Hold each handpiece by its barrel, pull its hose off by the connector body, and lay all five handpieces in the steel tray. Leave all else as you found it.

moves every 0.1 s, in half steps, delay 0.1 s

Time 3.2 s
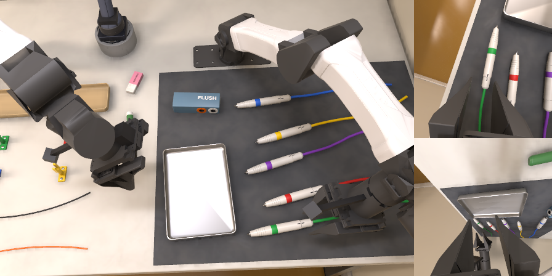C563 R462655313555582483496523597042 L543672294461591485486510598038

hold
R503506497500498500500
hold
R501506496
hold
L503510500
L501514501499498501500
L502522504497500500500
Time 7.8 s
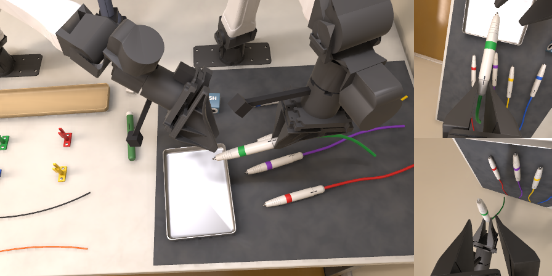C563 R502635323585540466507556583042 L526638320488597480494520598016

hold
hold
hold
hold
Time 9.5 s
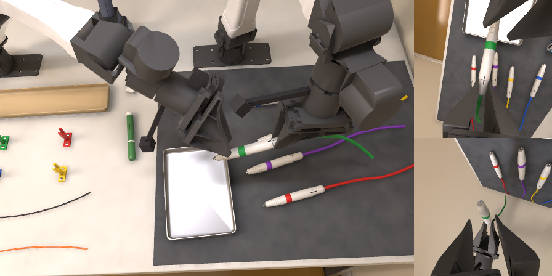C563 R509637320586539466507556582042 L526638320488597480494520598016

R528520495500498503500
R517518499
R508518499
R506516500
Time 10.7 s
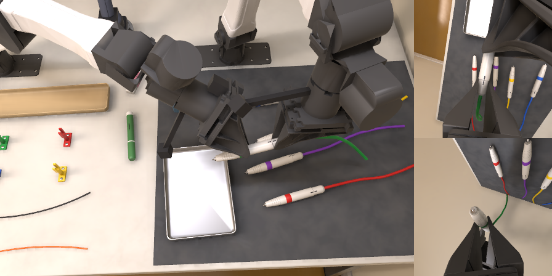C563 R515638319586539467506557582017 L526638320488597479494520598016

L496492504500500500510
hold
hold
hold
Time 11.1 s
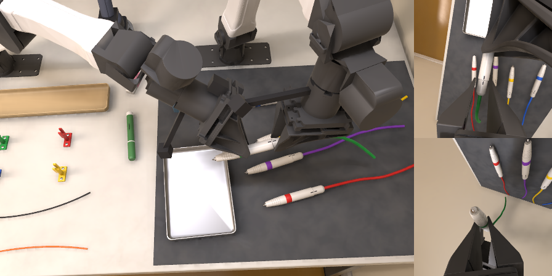C563 R515639319586539467506557582017 L525638320487597480494520598026

hold
L499492501
L501494501
L503496500
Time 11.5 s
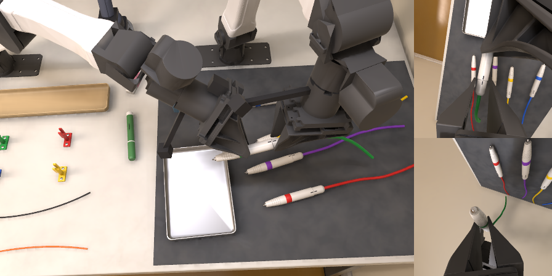C563 R515639319586539467506557582017 L526638321487597480494519598026

L503496500500500500500
hold
L503498497
L503500497
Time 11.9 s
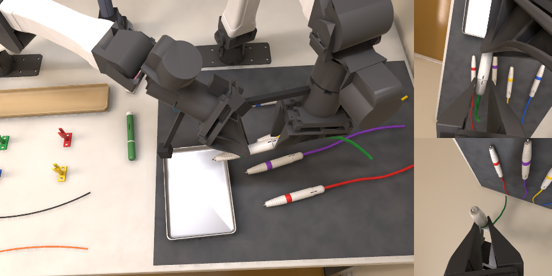C563 R515639319586539467506557582017 L526638321487597480494519598026

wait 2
L507500495
L510500495
L511500497
hold
L504500498
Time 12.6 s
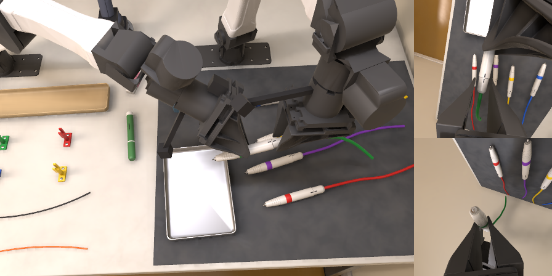C563 R515639319586539467506557582017 L527637320488597480493520598026

hold
hold
hold
L501502499500502500474
hold
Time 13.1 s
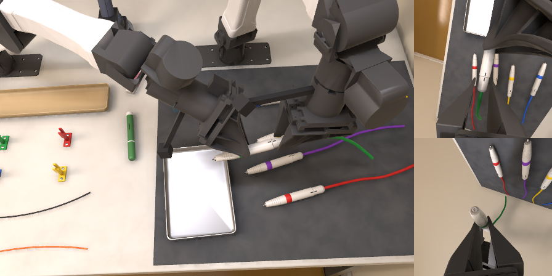C563 R515639319586539467506557582017 L527637320488597480494520598024

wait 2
R495520493502502504500 L510502498500498497500
R481536486503508511500 L525504496498496493500
R463556478505512521500 L542504492498494485500
R440578465510520531500 L562500491496490478500
R416600453512526540500 L580498488494486471500
R392622441514532550500 L600496484491484462500
R373640432516538557500 L615496482490480457500
R358654428519542563500 L628494480490478451500
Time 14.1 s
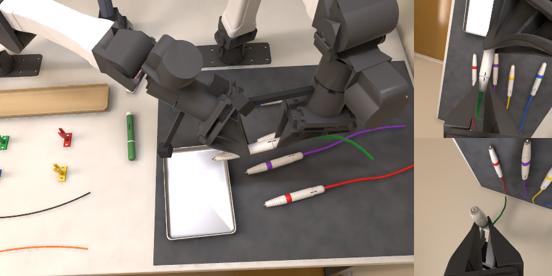C563 R514639318585540466506556582017 L528637320489597479494520598015

R348660424520544568500 L635492481490476448500
R370630438517534556500 L597488487491482462500
R423576472510520533500 L545492492497492479500
R470530498502508515500 L522492496498496487500
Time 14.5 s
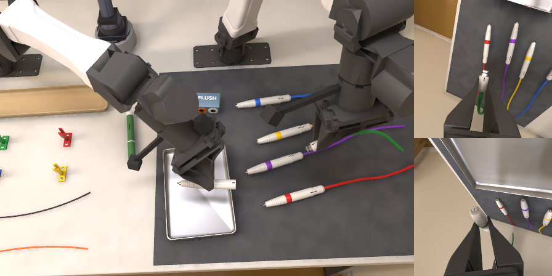C563 R495659307563564457507551586017 L545637318512596476488526596015

R493504505 L514492496
R502500507
hold
hold
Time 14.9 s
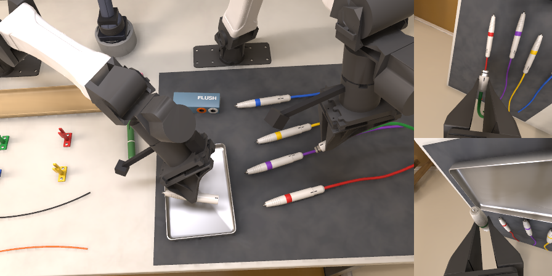C563 R491664307556570456507549587017 L548637318517596476488526596015

hold
hold
hold
hold
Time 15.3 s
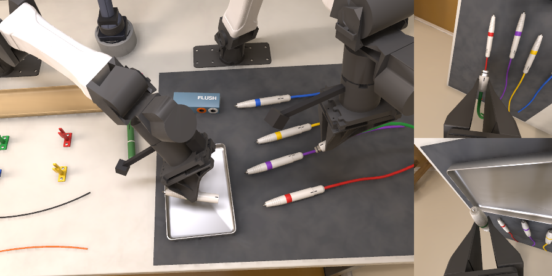C563 R491665307556570456506549587017 L547637318517596476488526596015

R504496493500496497500 L510510480497500503500
R506510484501492496500 L516528461498502509500
R513526479502484494500 L524550433500506516500
R511538470502480491500 L526566416499510523500
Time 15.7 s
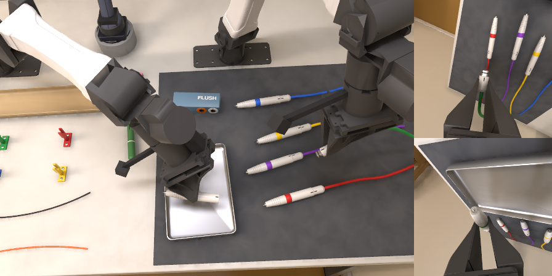C563 R491665306557570458505548588017 L548639315514596475488527596015

R509542463504480490500 L522576415500510530500
R509540465504480490500 L513584428505508534500
R508546475502484494500 L496584453508506536500
R507548483501488496500 L479584476512504538500
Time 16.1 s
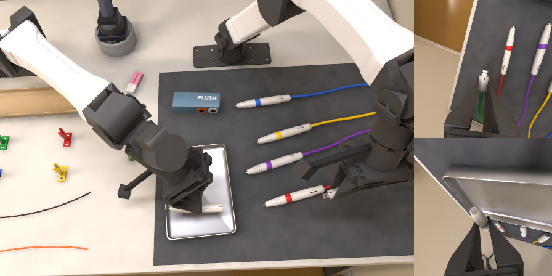C563 R492672301566568469496545589017 L552653300495597476489524596015

R505544486500492494500 L464590489514504539500
R507538493 L461598492512504538500
R501532496 L469598499509502532500
R496536499 L476592503506502524500
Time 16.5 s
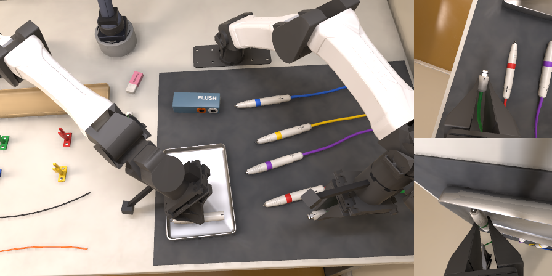C563 R494678299570566472492546589017 L546669296471594483487514598015

L482572503502502515500
L487550502502500510500
L492530503
L496520504502500504500
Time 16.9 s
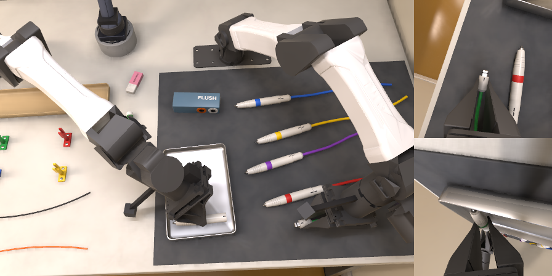C563 R495678298572564472493547588017 L543682296461591484486511598015

L497514503
hold
R489536506505498507513 L497514503502500504523
hold
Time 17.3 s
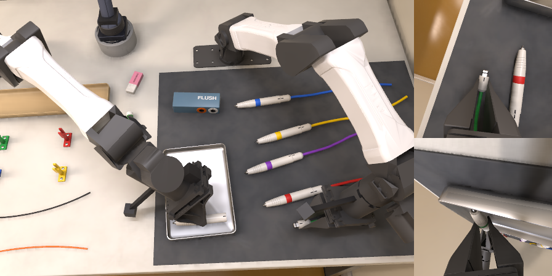C563 R495678298572564472493547588017 L543682296461591484486511598015

R489538506506500508500
hold
R485538511 L496510504
R488518511507500507500 L497490503501500501500
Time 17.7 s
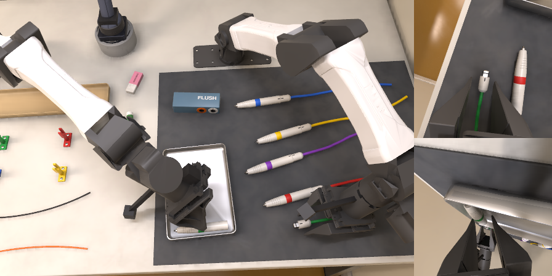C563 R495678297572563471493548587030 L543682295461590483486512598038

R488492513506500505500 L503466505
R480460520504500504500 L511438515501498499500
R469426523503500500500 L519420527500494497500
R471396536500500497500 L533436550504490496500
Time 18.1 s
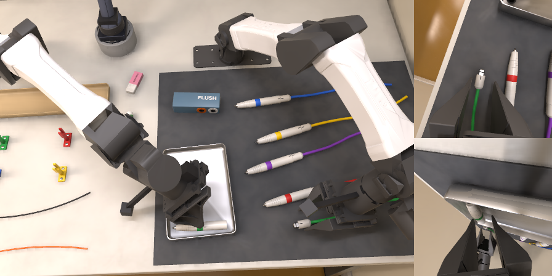C563 R492675299571565472492547588030 L543676298460590486484508598038

R474382544 L542464567507486498500
R474394541 L540492573510486498500
R477420541499502499500 L529502566508488499500
R482454535 L518502548506492500500
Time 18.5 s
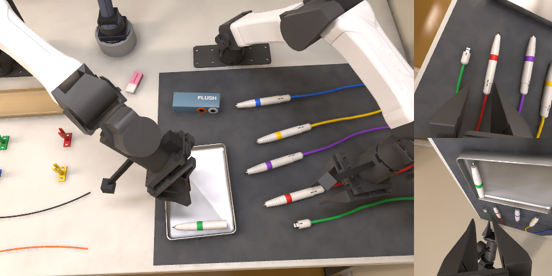C563 R488657306572563471493548588030 L551672310462591487475503597038

R486474528 L512500532
L508496518500498497500
R494488510
hold
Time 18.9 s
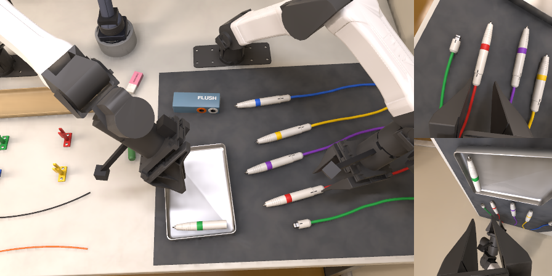C563 R486653310571564471493547588030 L552673315461591489472500596038

hold
L503502497500504497500
L499514492501508499500
L503530487500508500500
L501548487500508500500
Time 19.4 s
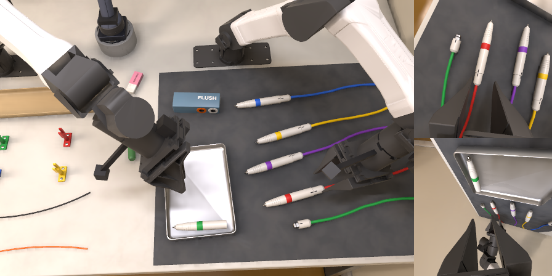C563 R486653310571564472493547588030 L552674314461592489475500597038

L498552493501506501500
L496548499
L495538503504504501500
L495528503
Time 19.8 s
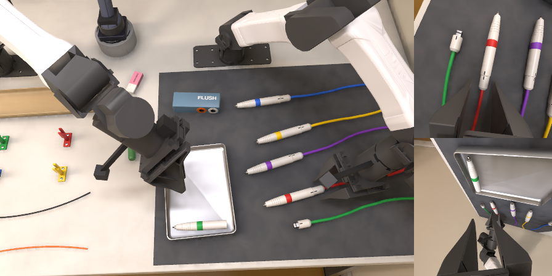C563 R486653310571564472493547588030 L553681313461592490477501597038

L496520504
hold
hold
R495486506500502500512 L497512503503502503462
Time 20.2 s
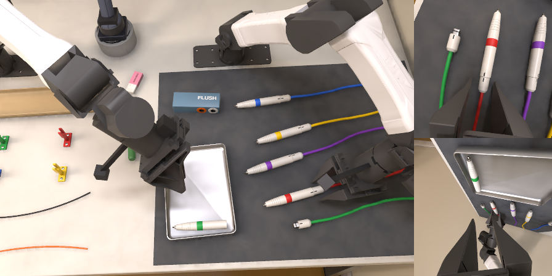C563 R486653310571564472493547588030 L552682313461592491478500597038

hold
hold
R498484506499500499500
L497506500
R505478507498500496500 L494488498500500500500
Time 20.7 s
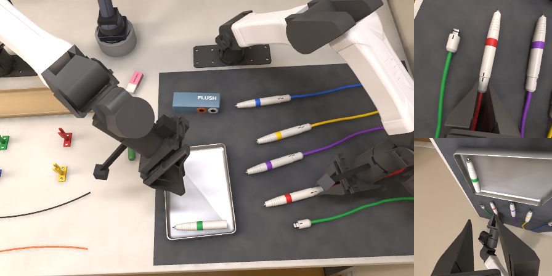C563 R486653310571564471493547588042 L552683313460591491478500597015

R513472512497500492500 L491462495496500499500
R524458518495500488500 L483426493491500498500
R530448524493500483500 L471392493487502494500
R533442526495500482500 L460378500487504488500
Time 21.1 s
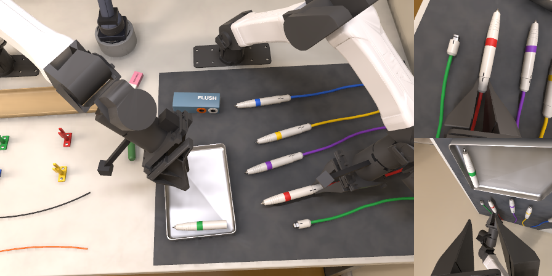C563 R489651312574561471495548588042 L550677313461592490478501598015

R533442529495500482500 L451384510486506485500
R534446531495500482500 L443402525489508482500
R534448531495502482500 L438418533492508479500
R530448532496502480500 L434422535493510478500
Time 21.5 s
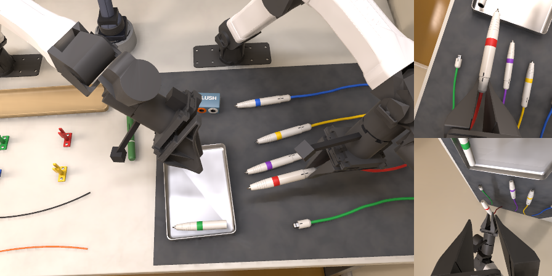C563 R496643317580552470499550586042 L542657315471594484484511598015

R527446532496500480500 L435422531493510478500
R524448530496500483500 L444430527492508479500
R521454524495500485500 L455440524492506482500
R514462518 L467454519495506488500
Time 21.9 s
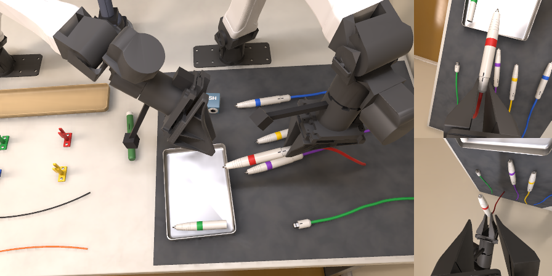C563 R501636323584544469504551586042 L531644320484597481492518598015

R508468512497500492500 L477466511497504492500
R505470507 L486476504
hold
R500472503498502493500
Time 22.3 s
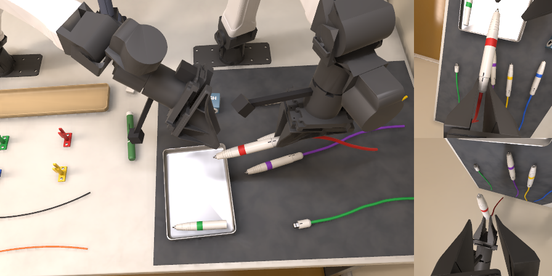C563 R503635324585542469505552585042 L527640322488598481496518598015

hold
hold
hold
hold
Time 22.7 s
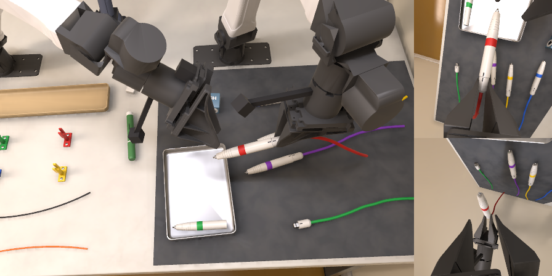C563 R503634324586541469506552585042 L527640322488598481496518598015

hold
R511492499499500499500
R522508496
R542524489499498499500
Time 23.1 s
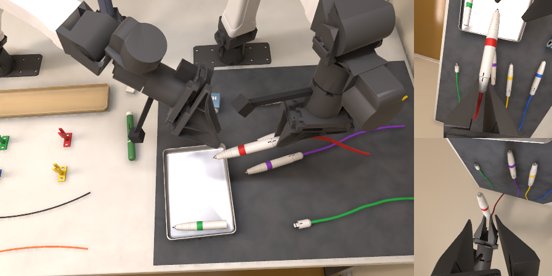C563 R503635324586541469506552585042 L527640322488598481496518598015

R553540486
R556544485500498503500
R545542492
R528532495502498504500
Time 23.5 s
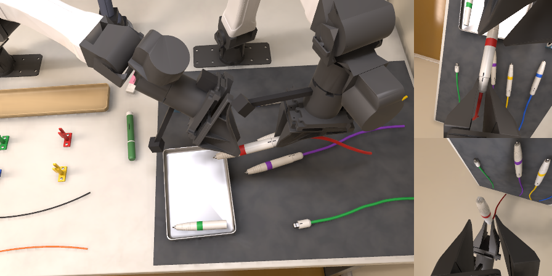C563 R513638321587540470506553585042 L527640322488598481496518598015

R515524498500498503500
R508516499
R506512500
hold
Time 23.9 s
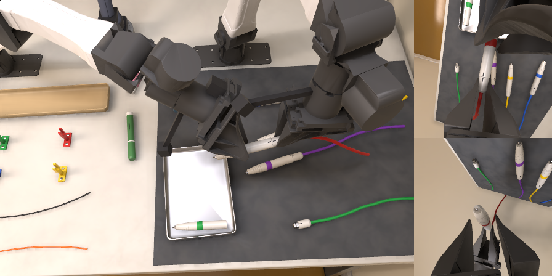C563 R515640321587540470505553585042 L527640322488598481496518598015

hold
hold
R504514501500500503460
R504514501500500503460
R501514501500500503467
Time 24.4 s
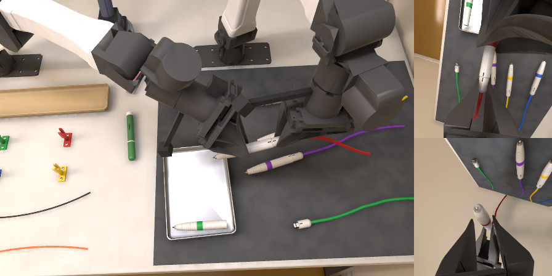C563 R515640321587540470505553585023 L527640322488597481496518598015

hold
R497516497502500504500 L501484501494498498500
R485534490503506511500 L514484499494496492500
R471554485507510519500 L528486495492496485500
R450580472509516529500 L545486492492492476500
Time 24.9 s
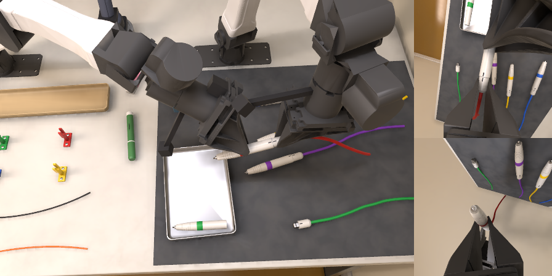C563 R515641320586540469506553585017 L528640322489597480495519598015

R427604459514522539500 L565484490490488469500
R403624449516528549500 L584482486488486462500
R380644439518534558500 L602480484486482455500
R364656433519538565500 L617478483486480450500
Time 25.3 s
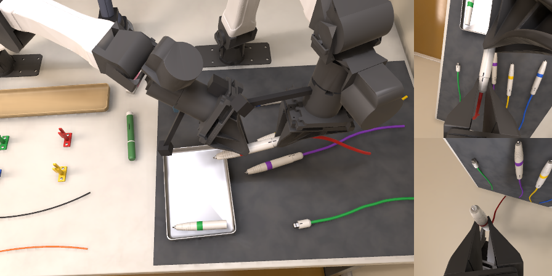C563 R514641320586541469505552585017 L528640322491598480495519598015

R351664430521542570500 L625476483486478447500
R360656435519536563500 L610472485485480454500
R406604465512522540500 L558476492490490472500
R457554494505510521500 L528482495493494483500
